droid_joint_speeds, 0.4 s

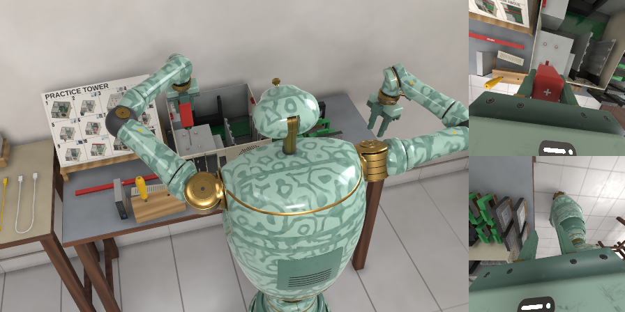R joints 72 92 -53 123 -111 118 64, 323 -388 1081, -6 20 -98, -94 -33 -1, 38. L joints 125 42 -110 93 131 -97 79, 548 240 1140, 21 1 -98, 4 -100 0, 42. Torso joints 345. Base. Camera -829 279 2238, 70 -10 -70, -20 -98 -6

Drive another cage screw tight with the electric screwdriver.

[0.00, 0.00, 0.00, 0.01, 0.00, 0.00, 0.01, 0.66, -0.03, -0.15, 0.02, -0.02, 0.00, 0.05, 0.07, 0.71, 0.000, 0.000, 0.000, 0.000]
